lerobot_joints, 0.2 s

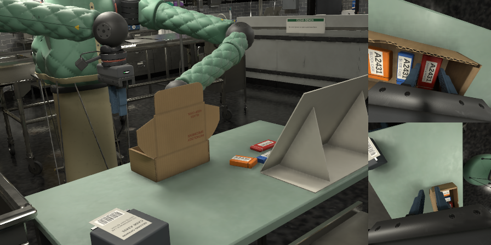R joints 97 25 -105 79 99 -80 -53, 915 -78 243, -1 0 -100, -97 -26 1, 26. L joints 73 39 -95 97 74 -76 77, 774 154 19, 0 0 -100, -27 96 0, 45. Torso joints 764. Base. Camera 1934 -335 504, -88 38 -28, 41 91 -6
{"right_j1.pos": 97.1, "right_j2.pos": 25.5, "right_j3.pos": -104.9, "right_j4.pos": 79.0, "right_j5.pos": 98.6, "right_j6.pos": -80.0, "right_j7.pos": -53.2, "right_grip.pos": 24, "left_j1.pos": 73.3, "left_j2.pos": 39.3, "left_j3.pos": -95.1, "left_j4.pos": 97.4, "left_j5.pos": 74.0, "left_j6.pos": -75.9, "left_j7.pos": 76.6, "left_grip.pos": 41, "t1.pos": 763.6, "forward.pos": 0.0, "left.pos": 0.0, "turn_left.pos": 0.0}

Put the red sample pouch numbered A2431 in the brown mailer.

{"right_j1.pos": 97.1, "right_j2.pos": 25.5, "right_j3.pos": -104.9, "right_j4.pos": 79.0, "right_j5.pos": 98.6, "right_j6.pos": -80.0, "right_j7.pos": -53.2, "right_grip.pos": 24, "left_j1.pos": 73.2, "left_j2.pos": 39.2, "left_j3.pos": -95.0, "left_j4.pos": 97.3, "left_j5.pos": 74.0, "left_j6.pos": -75.9, "left_j7.pos": 77.0, "left_grip.pos": 50, "t1.pos": 763.6, "forward.pos": 0.0, "left.pos": 0.0, "turn_left.pos": 0.0}
